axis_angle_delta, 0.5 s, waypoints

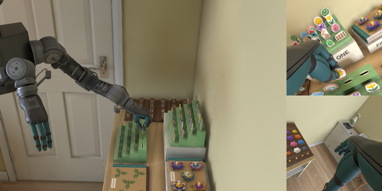R 611 69 463, 0 0 -100, 100 0 0, 96, tips 15 -12 123, 21 106 124, 4 106 125, -13 107 122. L 371 574 157, 5 11 -99, -46 -88 -12, 0, tips 14 -39 124, 24 -52 126, 6 -54 125, -10 -43 56. Base. Camera 1518 -62 1151, -74 41 -53, 48 88 1

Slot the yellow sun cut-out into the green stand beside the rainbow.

right position: 0.0 0.0 0.0
left position: 0.1 -0.1 -1.7; rotation: -0.44 -0.52 0.73 0.3; thumb: 0.2 -1.2 -0.4; index: -0.2 0.6 -0.2; middle: -0.1 0.4 -0.2; ring: 0.0 0.0 0.0
base: 0.0 0.0 0.0
